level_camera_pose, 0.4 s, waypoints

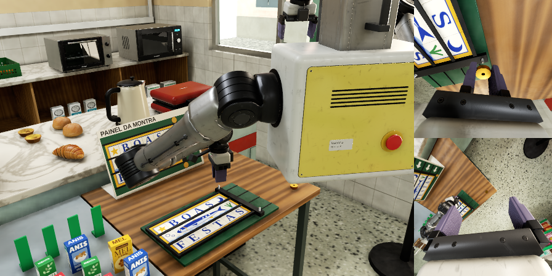R 302 153 1274, -2 98 20, 99 0 12, 94. L 30 621 1126, 0 100 0, -27 0 96, 27. Base. Camera 697, -1 39 92, 100 2 0
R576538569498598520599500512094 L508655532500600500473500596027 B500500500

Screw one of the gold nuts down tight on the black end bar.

L508655531500600500473500596017
